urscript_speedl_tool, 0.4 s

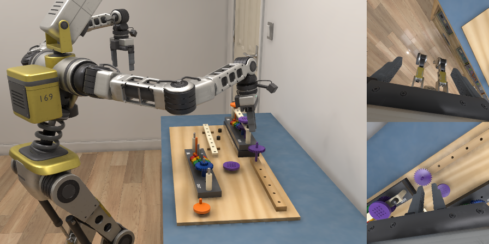R 228 449 1229, 16 99 -4, -27 0 -96, 18. L -267 320 1670, 0 100 0, 70 0 -71, 110. Base. Camera 610, 0 33 94, 100 1 0

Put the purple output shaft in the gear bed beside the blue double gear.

speedl(in_tool([0.020, -0.033, 0.050, 0.00, 0.00, -0.08]), a=5) # right
rq_move(213) # right
speedl(in_tool([0.000, 0.000, 0.000, 0.00, 0.00, 0.00]), a=5) # left
rq_move(0) # left
set_base([0.000, 0.000, 0.000])
